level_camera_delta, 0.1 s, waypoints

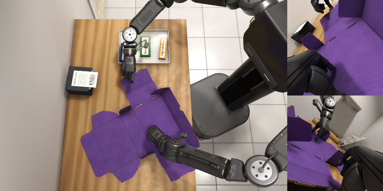R -55 1002 357, -1 89 -45, -2 -45 -89, 30, tips 13 10 91, 13 68 91, 5 37 62, -8 34 56, -18 33 50. L 54 1041 101, -1 100 1, 69 1 -73, 45, tips 12 1 106, 12 -75 107, 5 -38 53, -8 -36 47, -18 -35 43. Base. Camera 1056, 0 96 26, 100 0 0

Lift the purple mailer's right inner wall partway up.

R512461473499500500499t501501499i500501500m500500500r500500500l501499499 L501508499500500500486t501491501i501505500m500500500r500501500l501501500 B501500500
